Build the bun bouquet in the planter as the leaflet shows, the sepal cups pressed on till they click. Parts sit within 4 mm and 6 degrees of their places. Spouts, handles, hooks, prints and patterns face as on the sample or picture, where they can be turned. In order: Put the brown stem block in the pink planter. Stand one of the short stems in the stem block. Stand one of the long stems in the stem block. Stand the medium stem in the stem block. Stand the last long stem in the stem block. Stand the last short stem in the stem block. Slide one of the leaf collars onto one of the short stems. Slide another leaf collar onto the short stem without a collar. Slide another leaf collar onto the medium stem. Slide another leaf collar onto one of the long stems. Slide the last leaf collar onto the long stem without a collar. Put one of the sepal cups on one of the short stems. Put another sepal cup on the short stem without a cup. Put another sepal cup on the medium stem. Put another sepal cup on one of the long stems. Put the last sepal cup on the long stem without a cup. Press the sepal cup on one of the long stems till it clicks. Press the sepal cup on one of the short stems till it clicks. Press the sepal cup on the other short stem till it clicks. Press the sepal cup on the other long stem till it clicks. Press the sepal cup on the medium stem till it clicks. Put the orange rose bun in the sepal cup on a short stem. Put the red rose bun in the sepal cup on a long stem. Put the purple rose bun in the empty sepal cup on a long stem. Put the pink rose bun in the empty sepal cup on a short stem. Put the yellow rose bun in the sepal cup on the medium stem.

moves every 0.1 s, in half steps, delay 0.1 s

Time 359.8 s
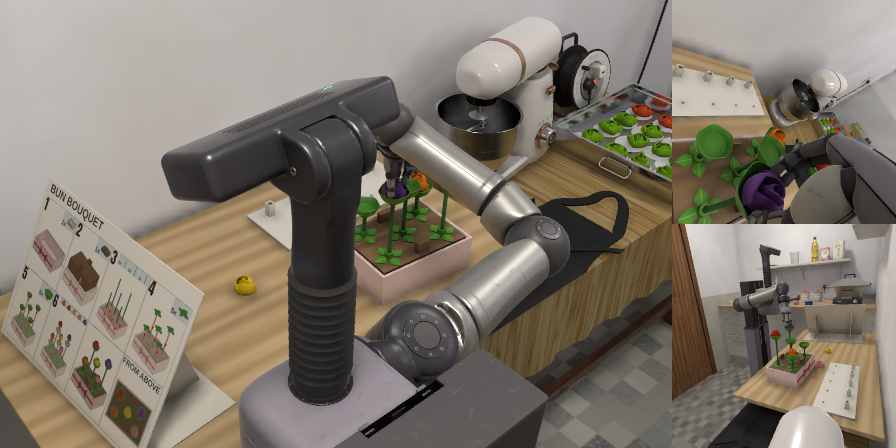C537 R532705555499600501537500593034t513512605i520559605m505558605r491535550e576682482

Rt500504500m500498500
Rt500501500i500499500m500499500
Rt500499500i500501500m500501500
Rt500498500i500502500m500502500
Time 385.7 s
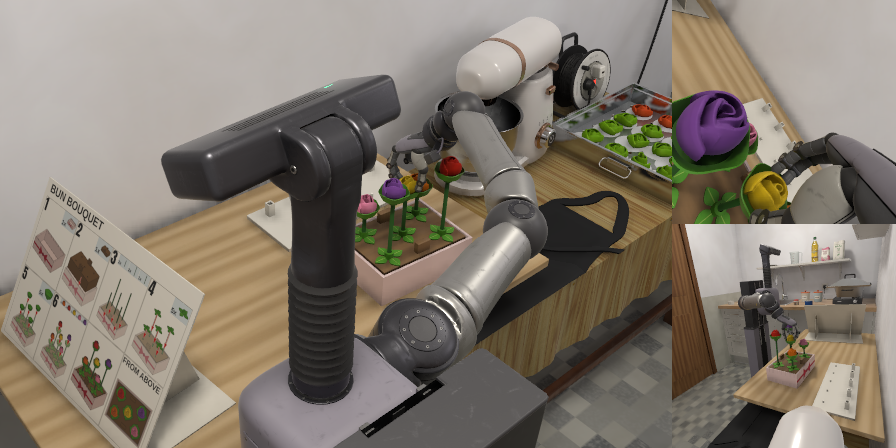C537 R538716573500600499423501564035t513513605i520560605m505561605r491535551e569680488

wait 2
Rt501503500i500498500m500499500
Rt500501500i500499500
Rt500499500i500501500m500501500
Rt500498500i500502500m500502500
Rt500497500i500504500m500504500
Rt500496500i500505500m500505500
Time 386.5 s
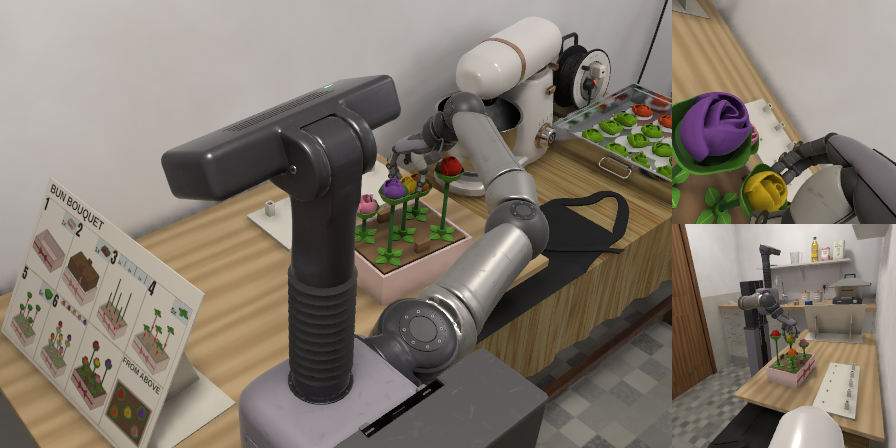C537 R538715573500600499423501564038t513512605i520562606m505562605r491535551e569680488

Rt500489500i500513500m500513500r500499502
Rt500489500i500514500m500514500r500499503
Rr500499504
Rt500497499
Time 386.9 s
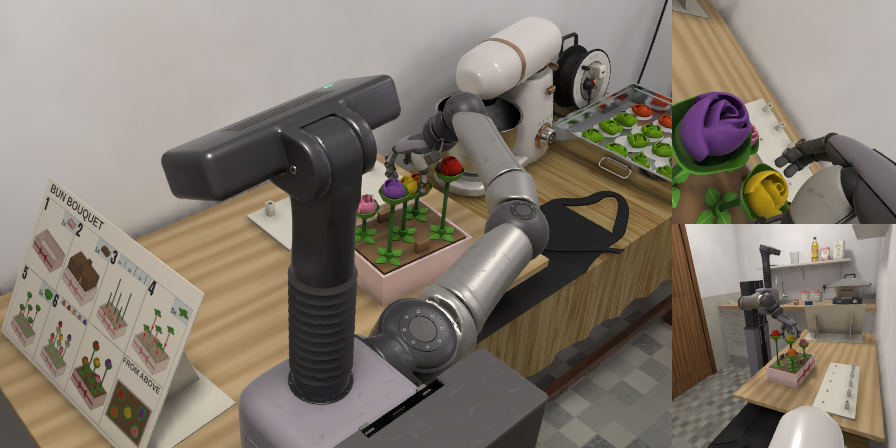C537 R538715573500600499423501564062t513501605i520576606m505576605r491534553e569680488

Rr500500502
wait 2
R498496498
R498490498
R498476498
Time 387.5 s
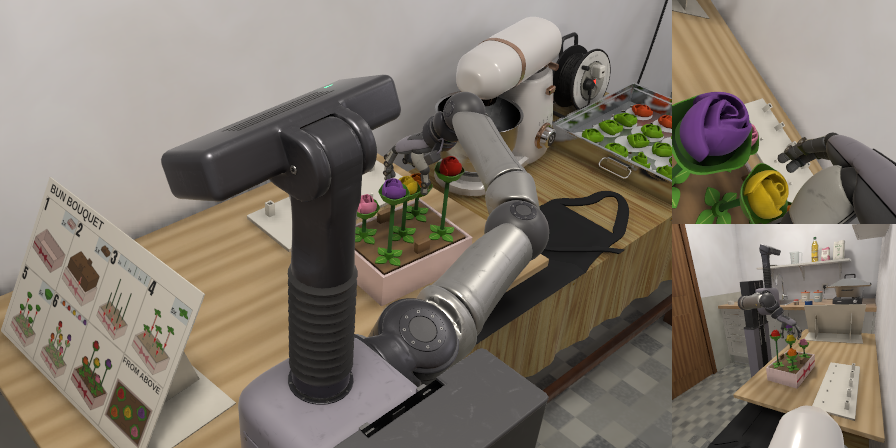C537 R538715573500600499423501564066t513500604i520578606m505578605r491534555e569680488

R500462498
R500452498
R500452498
R498464498
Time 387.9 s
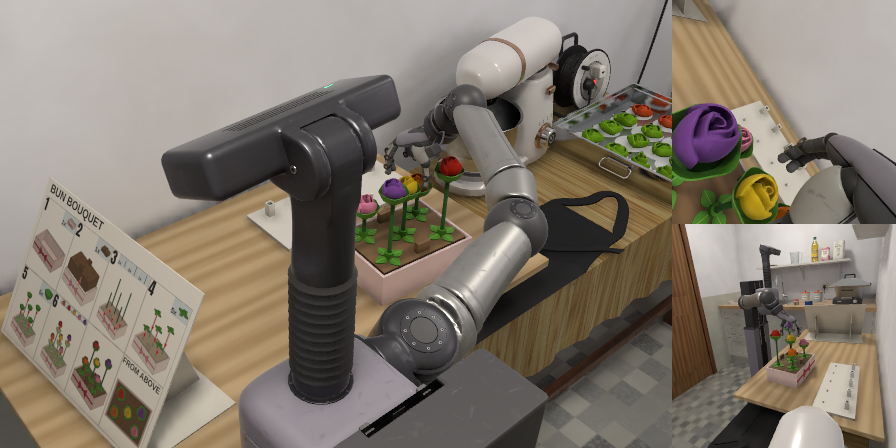C537 R538710573500600499423501564066t513500604i520578606m505578605r491534555e568678488

R498478498e494502506
hold
hold
hold
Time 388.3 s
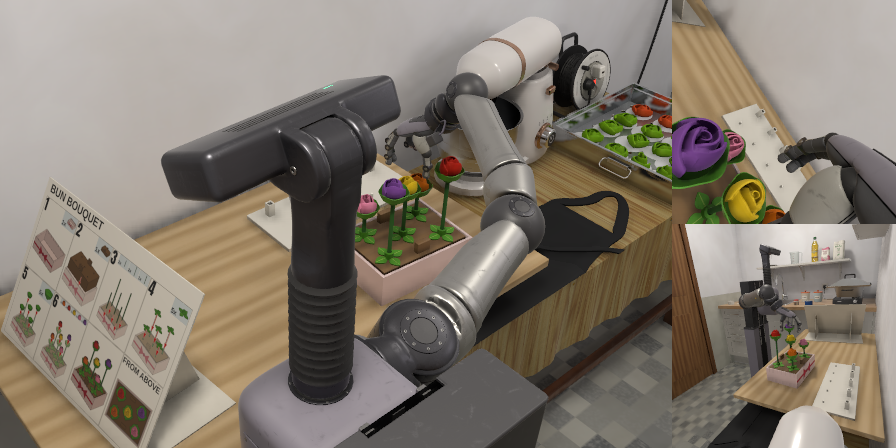C537 R538707573500600499423501564066t513500604i520578606m505578605r491534555e568678489

hold
hold
R504486494
R510468492
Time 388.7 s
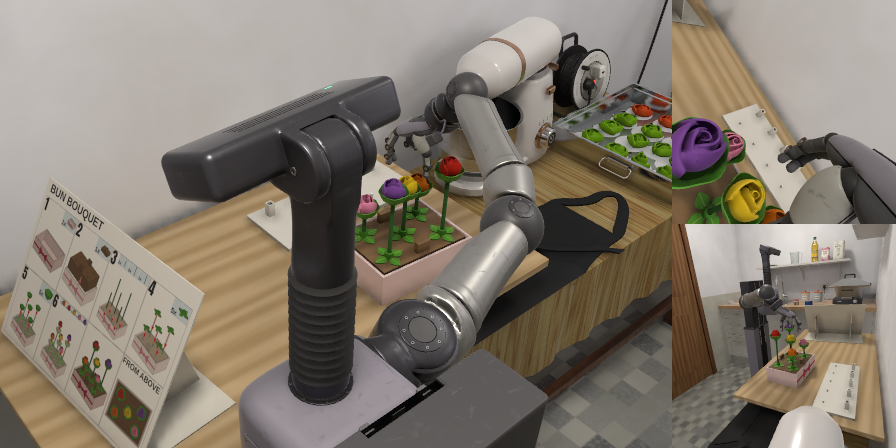C537 R538706573500600499423501564066t513500604i520578606m505578605r491534555e568678489

R521438487
R529410481
R533392478
R535388476
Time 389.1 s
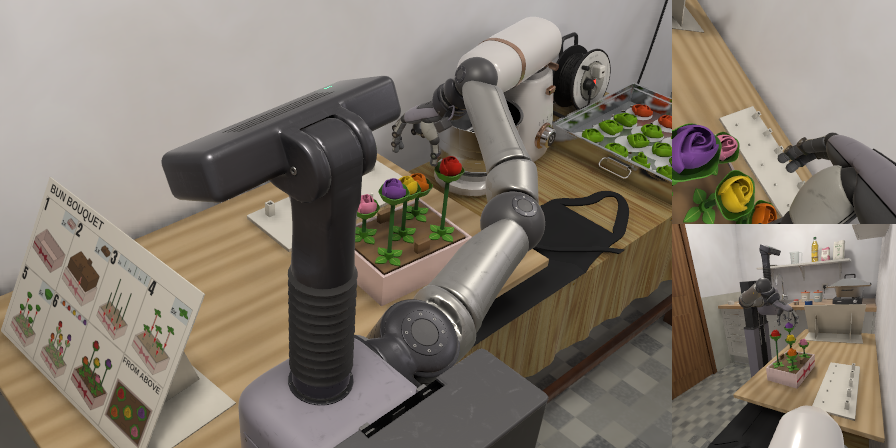C537 R542694571500600500423500564066t513500604i520578606m505578605r491534555e567675489

R531406479500500500500
R523428483
R515458489
hold
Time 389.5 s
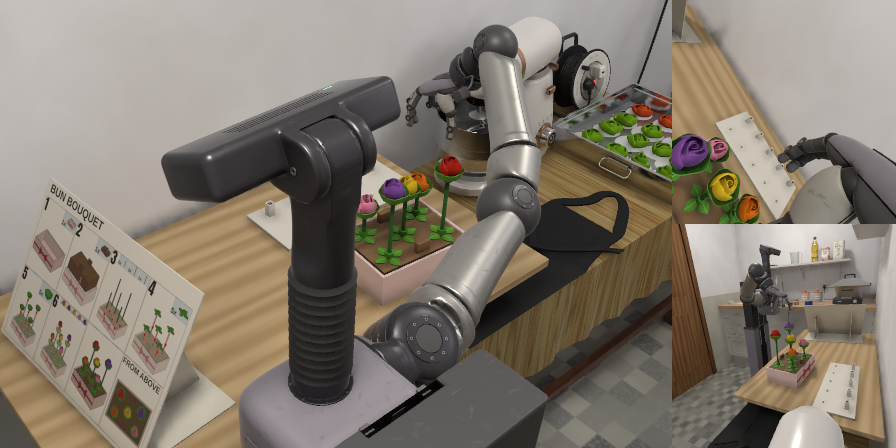C537 R546682568500600500423500564066t513500604i520578606m505578605r491534555e565670489

hold
hold
R498498498
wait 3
R496500498
hold
hold
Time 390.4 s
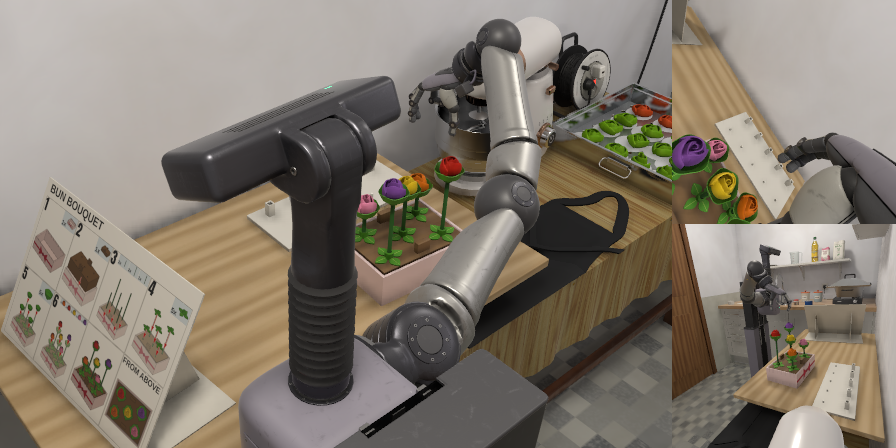C537 R546681568500600500423500564066t513500604i520578606m505578605r491534555e565670490

hold
hold
hold
hold
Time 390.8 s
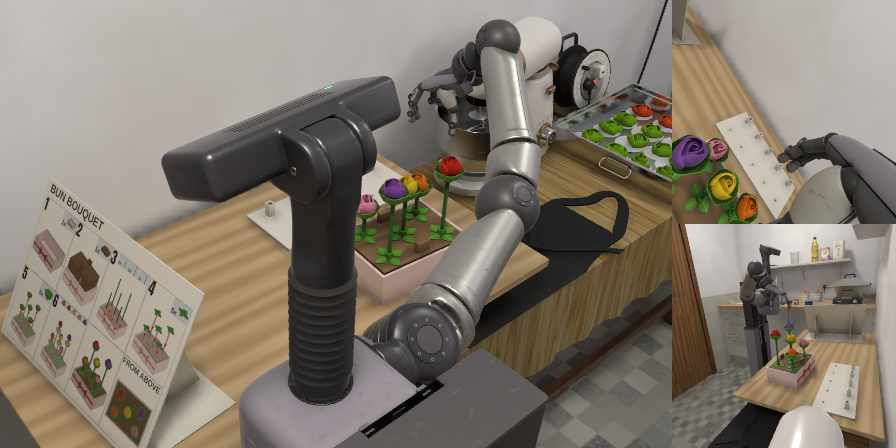C537 R546681568500600500423500564066t513500604i520578606m505578605r491534555e565670489

hold
hold
hold
hold
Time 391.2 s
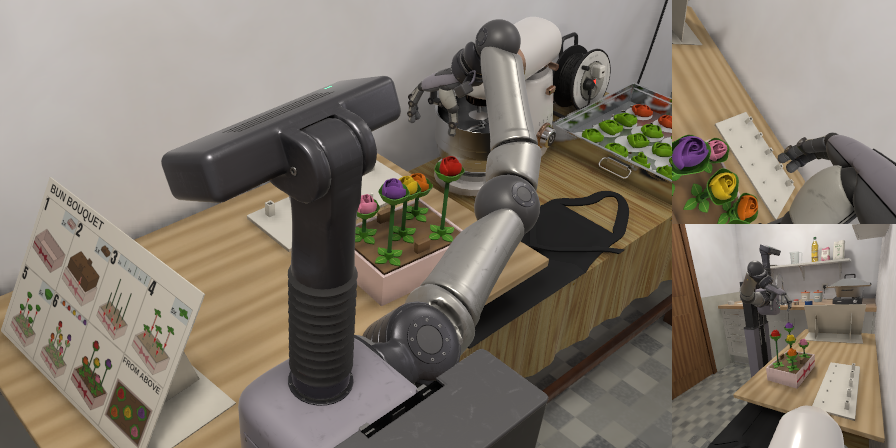C537 R546681568500600500423500564066t513500604i520578606m505578605r491534555e565670490

done
